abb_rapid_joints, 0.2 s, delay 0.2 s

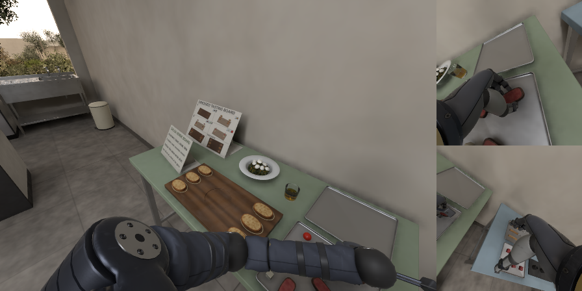R joints 100 65 -77 121 -106 86 -125, 501 -261 313, 0 0 -100, 100 0 0, 96, tips 15 -12 123, 21 106 124, 4 106 125, -13 107 122, -28 104 102. L joints 41 7 -53 87 3 -90 75, 588 8 22, 5 -13 -99, -92 -38 1, 18, tips 15 -24 125, 15 -70 126, 6 -43 74, -10 -40 66, -21 -39 60. Torso joints 734. Base. Camera 107 70 620, 54 67 -51, 78 -63 0
T_ROB_R: MoveAbsJ [99.7,65.1,-76.9,120.5,-105.7,85.6,-125.3], vmax, fine, tool0;
T_ROB_R: g_MoveTo 96.0;
T_ROB_R: Set_thumb [15.0,-12.1,123.1];
T_ROB_R: Set_index [21.1,105.7,124.2];
T_ROB_R: Set_middle [4.0,106.3,125.3];
T_ROB_R: Set_ring [-12.5,106.7,121.6];
T_ROB_R: Set_little [-28.1,104.4,102.2];
T_ROB_L: MoveAbsJ [40.6,6.6,-53.0,87.1,2.6,-90.0,75.1], vmax, fine, tool0;
T_ROB_L: g_MoveTo 17.6;
T_ROB_L: Set_thumb [15.3,-24.1,124.8];
T_ROB_L: Set_index [15.0,-70.0,125.7];
T_ROB_L: Set_middle [6.4,-43.4,74.4];
T_ROB_L: Set_ring [-9.9,-40.0,66.5];
T_ROB_L: Set_little [-20.7,-38.8,59.8];
Set_torso [733.9];
Set_base [0.0,0.0,0.0];

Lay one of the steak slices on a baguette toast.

T_ROB_R: MoveAbsJ [99.7,64.9,-76.9,120.6,-105.7,85.8,-125.1], vmax, fine, tool0;
T_ROB_R: Set_thumb [14.9,-12.0,123.1];
T_ROB_L: MoveAbsJ [41.7,16.3,-48.3,99.7,10.5,-94.5,68.9], vmax, fine, tool0;
T_ROB_L: g_MoveTo 1.7;
T_ROB_L: Set_thumb [15.3,-32.0,122.3];
T_ROB_L: Set_index [16.1,-61.8,123.7];
T_ROB_L: Set_middle [6.4,-43.5,69.2];
T_ROB_L: Set_ring [-9.9,-40.0,61.3];
T_ROB_L: Set_little [-20.0,-38.9,55.1];
Set_base [-0.1,0.0,0.0];
